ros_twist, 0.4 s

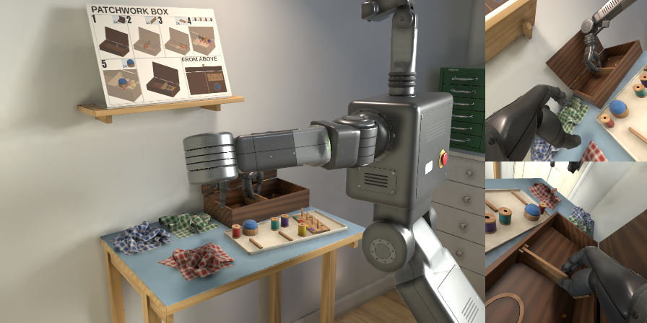R 581 -136 51, -5 4 -100, 23 97 3, 1, tips 15 39 124, 23 55 125, 6 55 124, -10 43 56, -22 42 51. L 462 177 171, 26 -22 -94, -73 60 -34, 73, tips 15 -2 125, 24 -90 126, 6 -91 125, -10 -40 66, -21 -39 60. Base. Camera -392 1082 604, 62 -74 -26, -77 -64 -2

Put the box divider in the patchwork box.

right_twist: {linear: {x: 0.000, y: -0.001, z: 0.009}, angular: {x: 0.00, y: 0.00, z: 0.00}}
right_gripper: {position: 0.000}
right_thumb: {thumb_x: 0.000, thumb_y: 0.000, thumb_z: 0.000}
right_index: {index_x: 0.000, index_y: 0.000, index_z: 0.000}
right_middle: {middle_x: 0.000, middle_y: 0.000, middle_z: 0.000}
right_ring: {ring_x: 0.000, ring_y: 0.000, ring_z: 0.000}
right_little: {little_x: 0.000, little_y: 0.000, little_z: 0.000}
left_twist: {linear: {x: 0.000, y: 0.000, z: 0.000}, angular: {x: 0.00, y: 0.00, z: 0.00}}
left_gripper: {position: 0.073}
left_thumb: {thumb_x: 0.000, thumb_y: 0.000, thumb_z: 0.000}
left_index: {index_x: 0.000, index_y: 0.000, index_z: 0.000}
left_middle: {middle_x: 0.000, middle_y: 0.000, middle_z: 0.000}
left_ring: {ring_x: 0.000, ring_y: 0.000, ring_z: 0.000}
left_little: {little_x: 0.000, little_y: 0.000, little_z: 0.000}
cmd_vel: {linear: {x: 0.000, y: 0.000}, angular: {z: 0.000}}
